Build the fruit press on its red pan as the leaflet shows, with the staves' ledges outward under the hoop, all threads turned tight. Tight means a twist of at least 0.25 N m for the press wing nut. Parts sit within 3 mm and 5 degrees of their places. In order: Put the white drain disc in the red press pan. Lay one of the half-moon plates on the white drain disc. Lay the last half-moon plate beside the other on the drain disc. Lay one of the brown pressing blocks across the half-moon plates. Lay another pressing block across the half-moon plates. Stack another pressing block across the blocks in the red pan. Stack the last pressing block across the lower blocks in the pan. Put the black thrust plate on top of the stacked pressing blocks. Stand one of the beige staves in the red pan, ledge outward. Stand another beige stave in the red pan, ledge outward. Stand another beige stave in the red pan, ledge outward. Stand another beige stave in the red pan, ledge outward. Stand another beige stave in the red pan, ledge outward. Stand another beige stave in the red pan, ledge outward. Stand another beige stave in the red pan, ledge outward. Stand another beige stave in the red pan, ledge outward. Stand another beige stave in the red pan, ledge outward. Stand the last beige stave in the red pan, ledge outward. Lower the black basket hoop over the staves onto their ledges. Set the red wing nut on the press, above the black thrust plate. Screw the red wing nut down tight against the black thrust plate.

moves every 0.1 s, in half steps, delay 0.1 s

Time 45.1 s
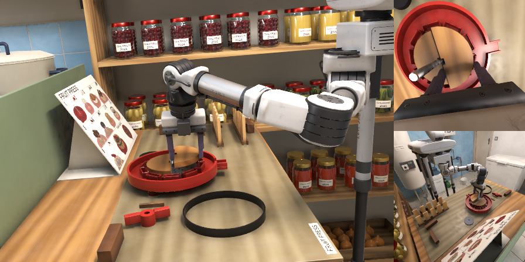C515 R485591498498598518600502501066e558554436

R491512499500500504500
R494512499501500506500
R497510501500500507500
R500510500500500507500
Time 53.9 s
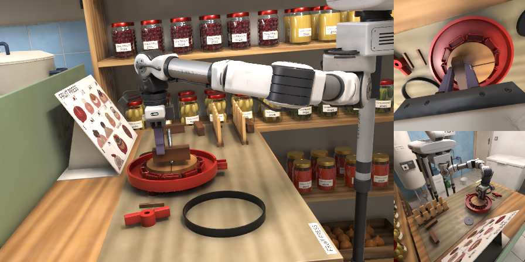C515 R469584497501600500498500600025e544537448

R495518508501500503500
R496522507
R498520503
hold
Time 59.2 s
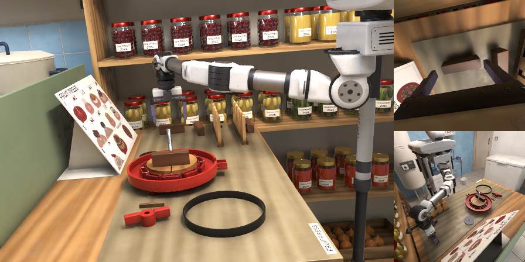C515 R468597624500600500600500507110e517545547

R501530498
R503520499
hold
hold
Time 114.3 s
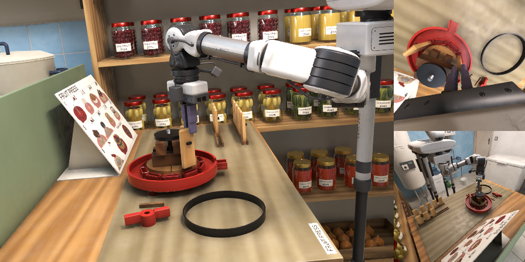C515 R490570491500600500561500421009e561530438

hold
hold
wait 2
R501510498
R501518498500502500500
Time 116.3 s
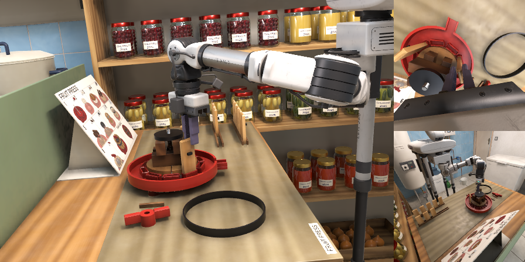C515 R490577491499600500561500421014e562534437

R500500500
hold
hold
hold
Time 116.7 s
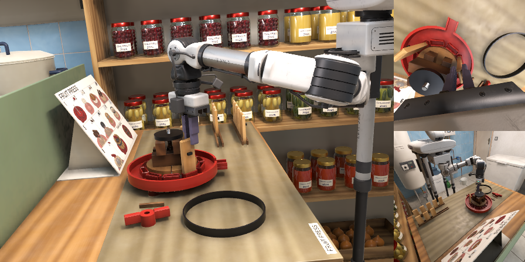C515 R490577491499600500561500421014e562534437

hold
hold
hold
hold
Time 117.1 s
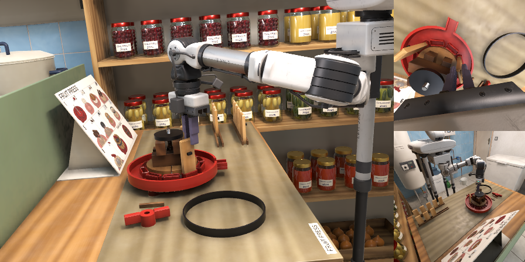C515 R490577491499600500561500421014e562534437

R501474503
R505450510500498500514
R520442536500492500500
R536454567501482498500
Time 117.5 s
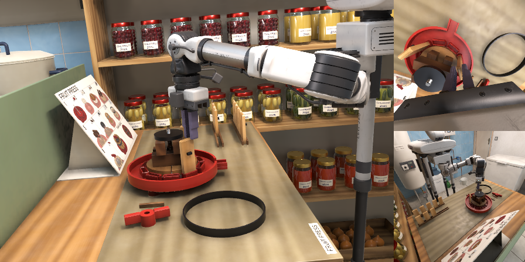C515 R491571492499600500562501421014e561530438

R546472588499472497500
R550486597498468499500
R552496598500466500500
R552502598501466498500
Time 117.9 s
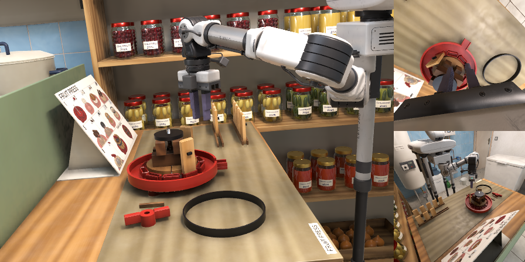C515 R500565511500600499576500435028e557521443

R550506597501464498500e464478534
R550508597500464500500e452496536
R552512598502466501500e438516539
R552512598502466501500e437508548
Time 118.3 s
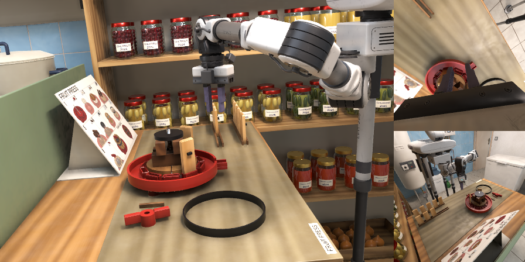C515 R511566531500600499590500457028e547519451

R550514597501464498500e434506560
R550518597501464498500e437500567
R550522597500466500500e433508576
R549522595500466500500e440504580
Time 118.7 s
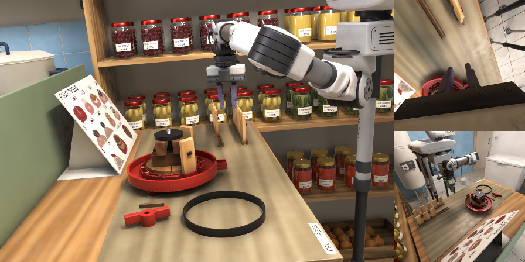C515 R522570552500600500598500481028e534520466

R545524590503468499500e441518583
R541526582503474499500e451512578
R532528562502486501500e466506561
R523526543500494500500
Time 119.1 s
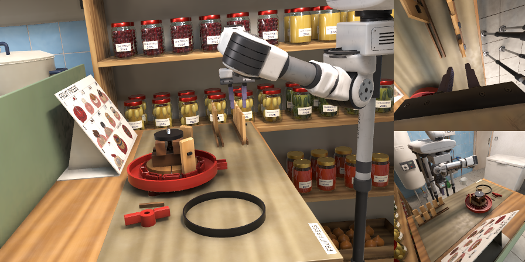C515 R531575571500600500600500501028e524521482

R512516522
hold
hold
hold
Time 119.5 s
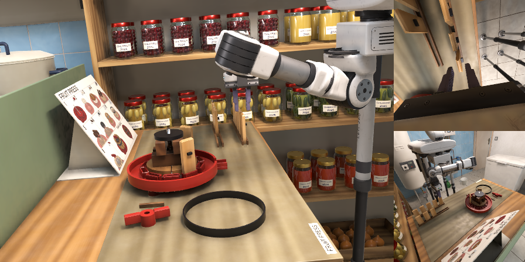C515 R533578575500600500600500502028e522522485

hold
hold
hold
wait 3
R500514500
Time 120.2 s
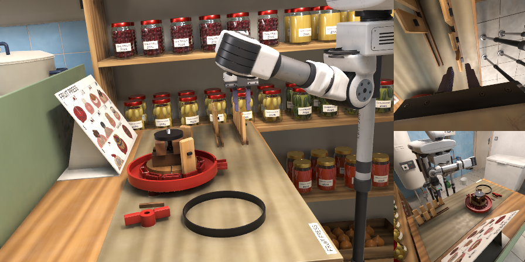C515 R533578575500600500600500502028e522522485

R500526500
R500532500
R500528500
R500516500
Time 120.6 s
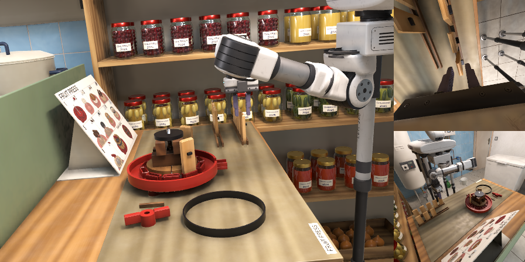C515 R533584575500600500600500502028e521524485

R500506500
hold
R500500500500498500472
hold
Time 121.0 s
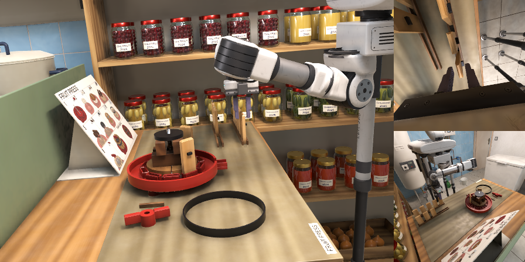C515 R533585575500600500600500502028e521524485

hold
hold
hold
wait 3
R498474499
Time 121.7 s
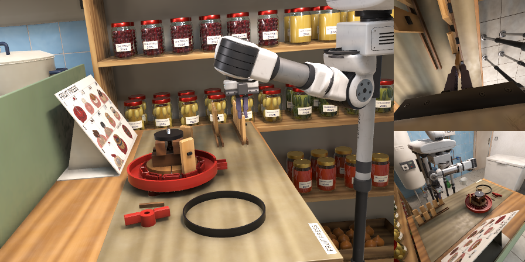C515 R533585575500600500600500503009e521524485

R496446491500502500500
R485434464500508500500
R473438438500514500500
R463442420500524500500
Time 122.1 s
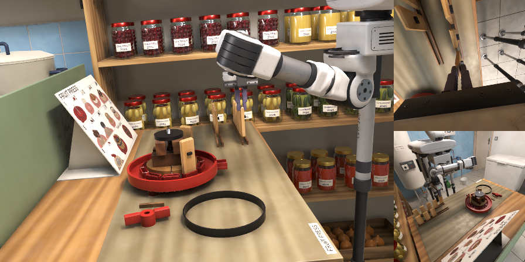C515 R531574570500600500600500499009e526522477

R461448412500534500500
R459452408500538500500
R457454407497540501500e550502432
R456456409497540501500e555490438
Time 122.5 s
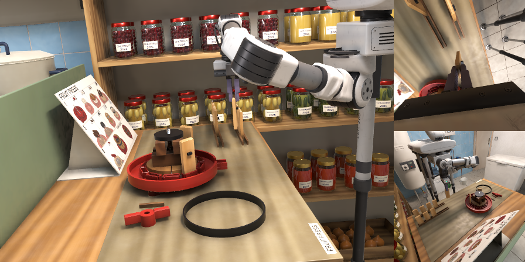C515 R523563551500600501597500475009e534526461

R456458409497540501500e559484443
R456460409500540500500e564482448
R454462407500540500500e559484455
R453462406500540500500e554486463
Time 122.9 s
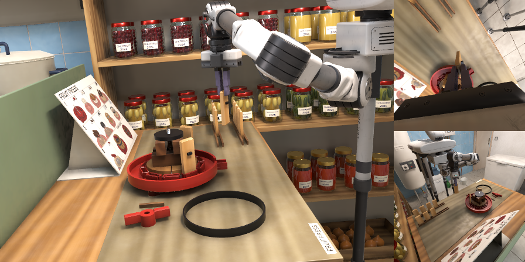C515 R513554532500600500586500449009e547523450

R453466406500540500500e550486470
R451468405497540501500e548480476
R450470407499540502500e538486481
R448474406499540502500e534484488
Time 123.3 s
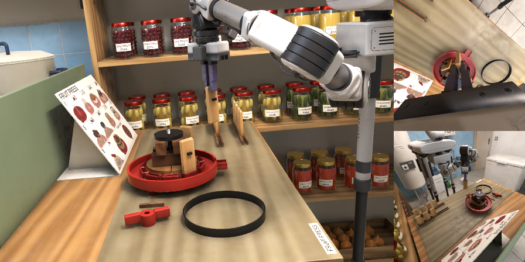C515 R503547512500600500568500426009e557520445

R446480405500540500500e521496489
R444486406498540499500e515494495
R441494409499540502500e508494498
R437510413499540502500e494510499
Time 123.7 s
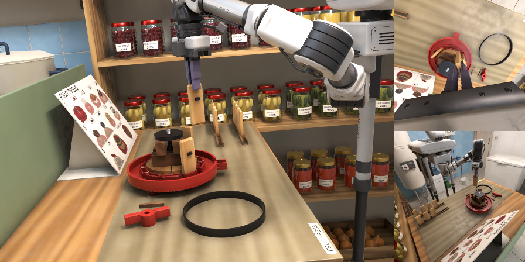C515 R492543492501600500544500410009e560518443

R435528424499540502500e481522500
R439560450499540502500e483518501
R449584480499540502500e484524499
R465592511499532502500
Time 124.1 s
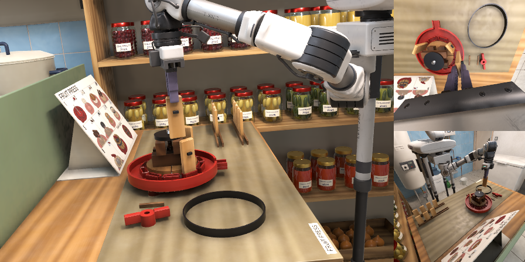C515 R479552478500600500517500401009e557523443

R478590531500522500500
R489572536500512500500
R498550529
R501524517
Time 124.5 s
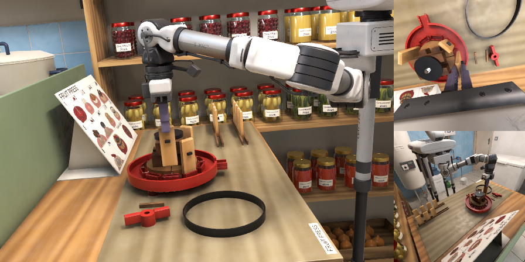C515 R475568483500600499502499400009e553530442

hold
hold
hold
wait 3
R500510500
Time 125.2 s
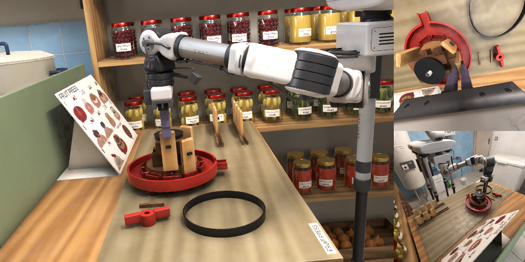C515 R475570484500600500503500400009e553531442

R500520500
R500524500
R500522500
R500522500
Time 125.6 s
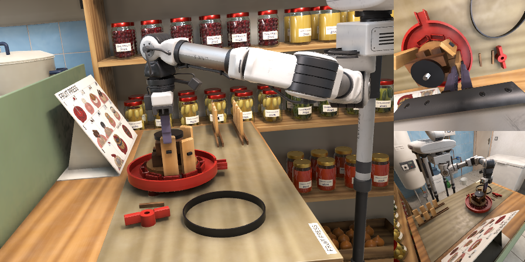C515 R475575485500600500502500400009e553533442

R500522500
hold
R500504500
hold
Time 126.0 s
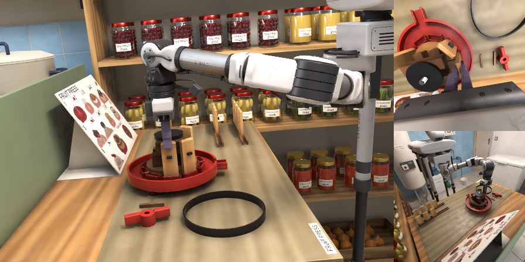C515 R475577485500600500503500400009e553534441

hold
R500502500500500500510
R500502500500500500505
hold
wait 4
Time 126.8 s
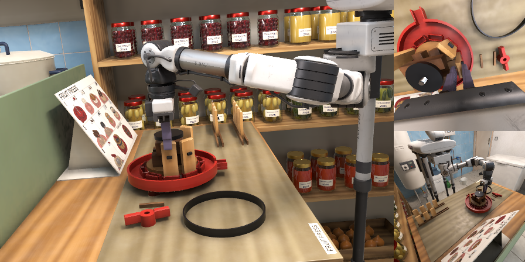C515 R475578485500600500503500400014e553534441

hold
hold
hold
hold
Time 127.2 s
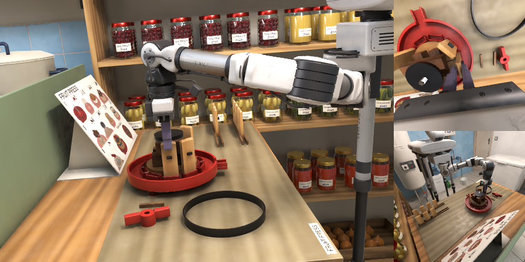C515 R475578485500600500503500400014e553534441

hold
hold
hold
hold
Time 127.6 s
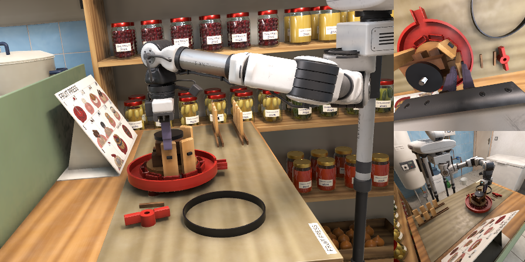C515 R475578485500600500503500400014e553534441

R502472501
R507448511500498500514
R522442540500488500500
R537452568500478500500
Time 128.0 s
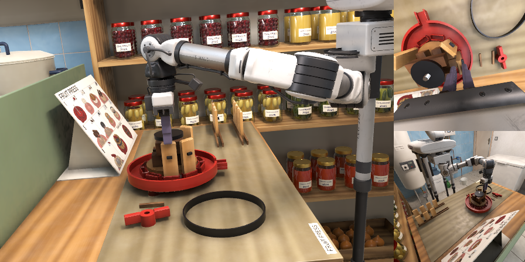C515 R476571486500600500504500400014e553530443

R549466587500466500500
R554478595500458500500
R556488599500454500500
R555494601501454498500
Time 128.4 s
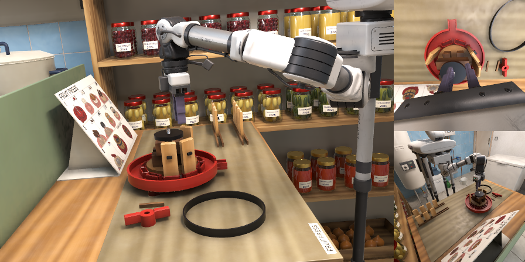C515 R487564505500600499529499404028e553522446

R555496601501454498500
R555498601501452498500e472484530
R556502599500452500500e463494533
R553504600500452500500e453504537
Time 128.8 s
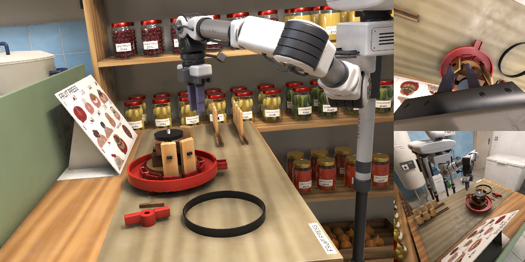C515 R498563526500600499560499420028e547518453

R553506600502452501500e453498544
R555506601503454499500e449504551
R556508599501454498500e444510559
R554512598501452498500e444508566
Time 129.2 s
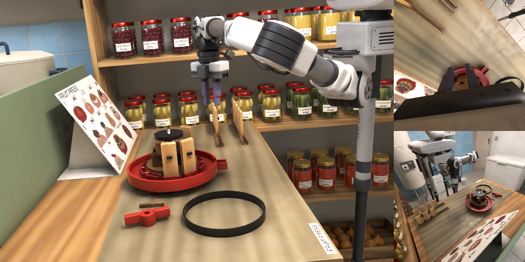C515 R510564547500600500583500444028e536518464

R554514598500452500500e445506572
R554516598500452500500e447506580
R554520598502454501500e446518586
R553524597502454501500e456508588
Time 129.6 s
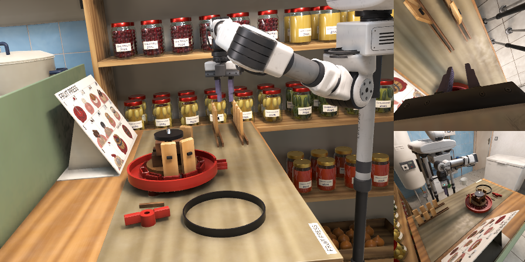C515 R521568568500600499597500476028e525520481

R548528589500460500500e461512589
R543532579500470500500e465522582
R532536558503484499500e475524558
R520536536503494499500e487516536
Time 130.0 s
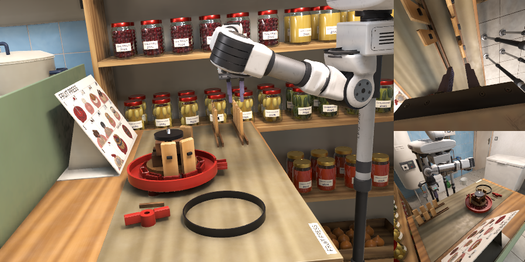C515 R531574586500600499600500501028e518523498

R508522517
hold
R500502500500500500500
hold
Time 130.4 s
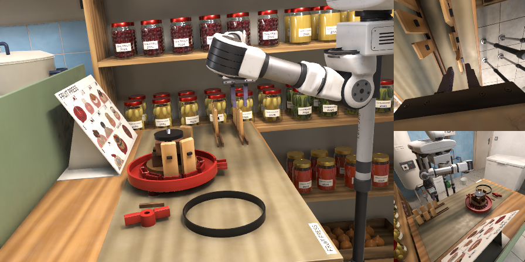C515 R533578589500600500600500502028e517524500

hold
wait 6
R500512500
R500526500
R500532500
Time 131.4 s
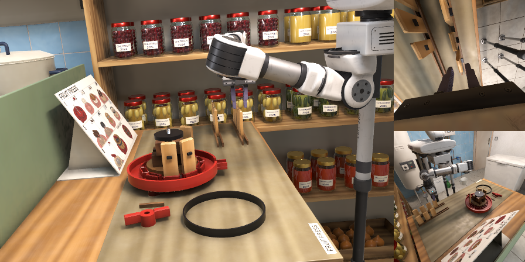C515 R533581589500600500600500502028e517525500

R500528500
R500516500
R500506500
hold
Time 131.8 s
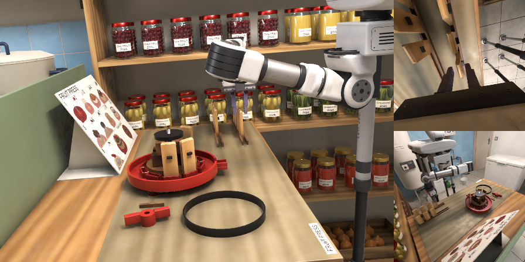C515 R533585589500600500600500502028e516527500

R500500500500498500472
hold
R500500500500500500500
hold
hold
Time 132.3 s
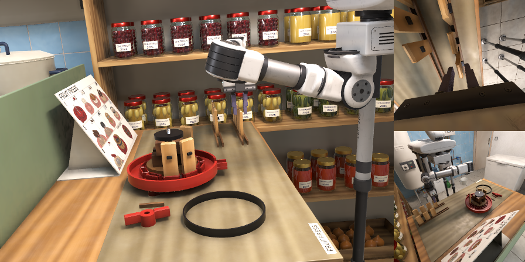C515 R533585589500600500600500502011e516527500

hold
hold
hold
R499472497
R496446488
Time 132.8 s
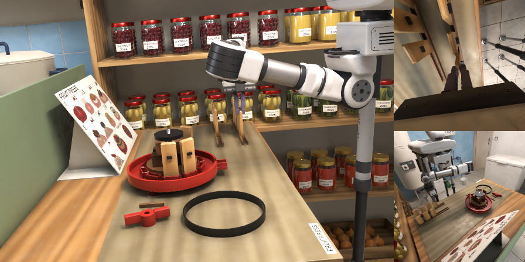C515 R533583589500600500600500502009e516526500

R482442458500496500500
R468454423500492500500
R460466402500488500500
R458474398498488499500
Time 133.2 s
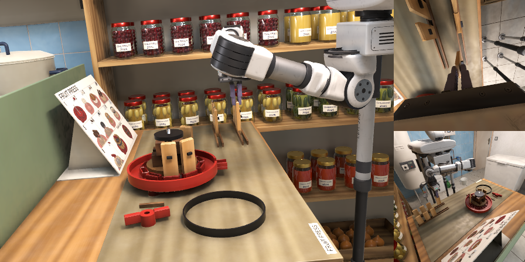C515 R527572575500600501600500507009e522523485

R456482397498488499500
R454486396497488501500
R453488395499486502500
R453488398500486500500
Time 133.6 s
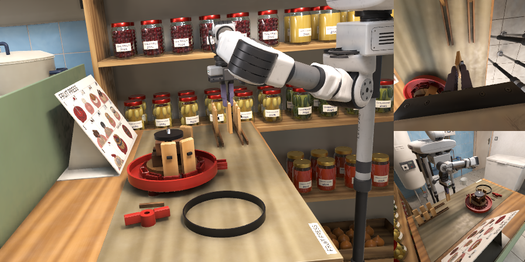C515 R518569553500600500599500517009e531526465

R452492399498486499500
R451494398497486501500e564492436
R449496397499486502500e567486443
R448498399500488500500
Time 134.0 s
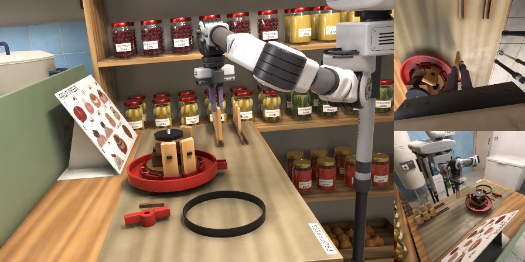C515 R507567531500600500596500527009e544527451

R445504404500488500500
R445510414497490501500
R453514435497494501500e524496484
R463516458e518482495
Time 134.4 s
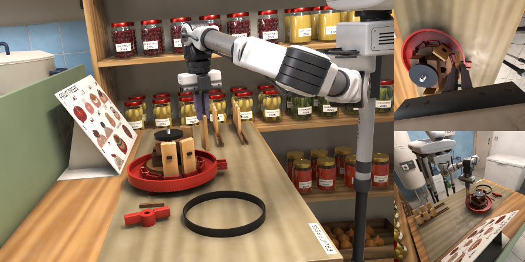C515 R496569514501600499594500533009e551529444

R478510479e510482499
hold
hold
hold
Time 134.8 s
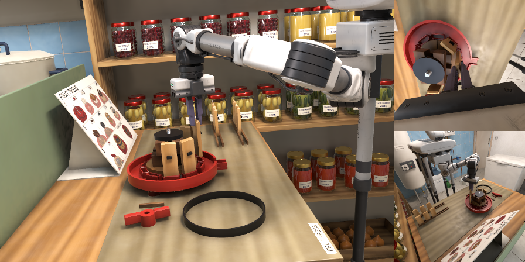C515 R494571511500600499594500533009e552527444

hold
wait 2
R499512502
R499526502502500501500
R499534502
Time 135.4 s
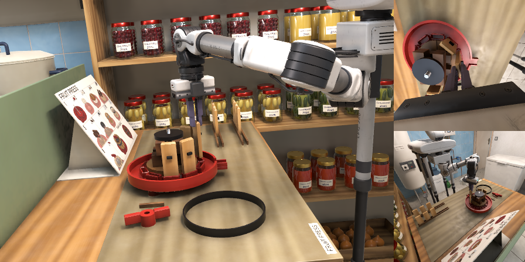C515 R493573511500600499594500533009e552528444

R500530500
R500518500
hold
hold
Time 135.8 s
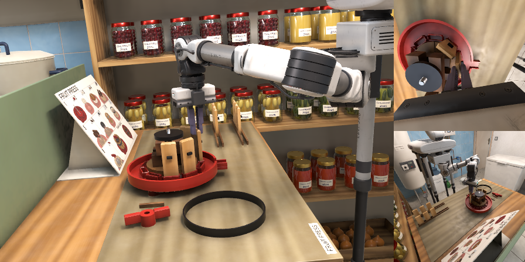C515 R493577511500600500594500533009e552530443

R500502500500500500510
R500502500500500500505
hold
hold
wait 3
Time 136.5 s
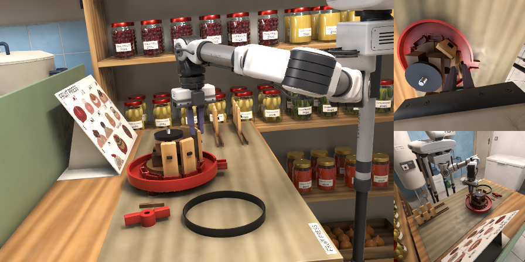C515 R493578511500600500594500533014e552530443

hold
hold
hold
R501474503
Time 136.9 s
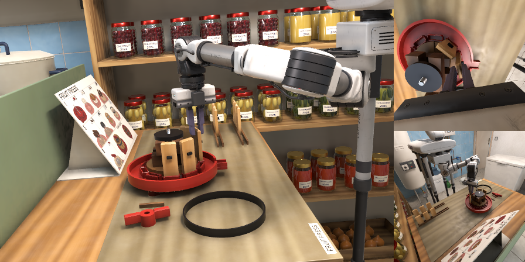C515 R493577511500600500594500533014e552530443

R501450513500500500514
R507442542500504500500
R514452572500506500500
R519472594500510500500
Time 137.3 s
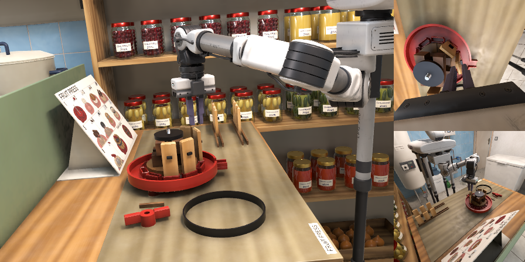C515 R494568517500600500595500532014e549524448

R521486605500512500500
R522496608500512500500
R522502608501510498500
R520506607501512498500
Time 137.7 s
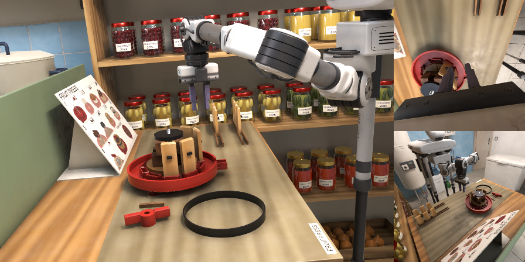C515 R499565539500600500597500524028e538520461

R520508607500512500500
R522510608500512500500
R522512608502512501500e453500582
R520514607502512501500e446528586
